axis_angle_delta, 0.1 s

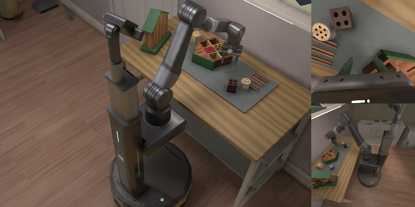R 572 -56 108, 0 2 -100, -50 87 1, 63. Base. Camera -717 -841 1387, 44 49 -75, 74 -67 0

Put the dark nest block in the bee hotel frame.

position: -3.1 -4.4 -0.2; rotation: -0.30 -0.03 0.95 1.6
base: 0.0 0.0 0.0
